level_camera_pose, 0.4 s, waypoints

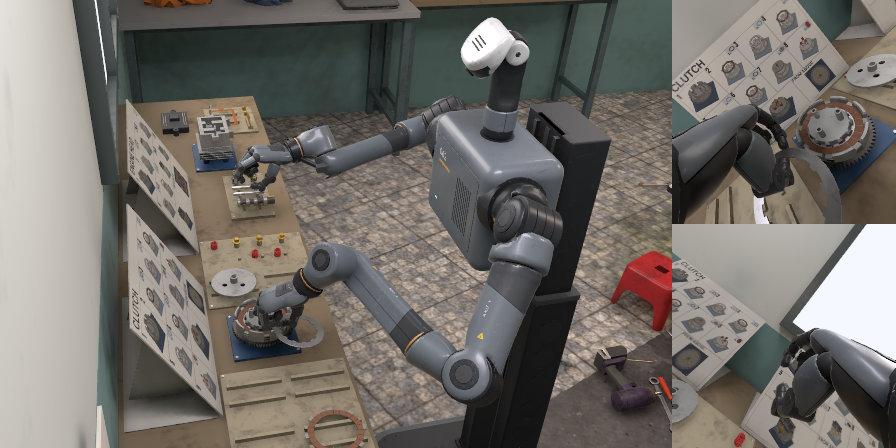R -190 954 1598, -60 75 -28, -69 -66 -30, 14, tips 17 25 108, 26 67 109, 6 44 75, -13 40 66. L -87 1059 1195, -4 100 4, 100 4 3, 2, tips 17 -31 108, 25 -55 108, 6 -44 69, -13 -41 61. Base. Camera 1154, 2 55 83, 100 -4 0
R452738649440575472431434470014t500500500i500500500m500500500r500500500 L478765549496600504600504503002t500500500i500500500m500500500r500500500 B500500500

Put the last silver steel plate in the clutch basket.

L471762560502600505597500475000t501497499i500501500 B500500499
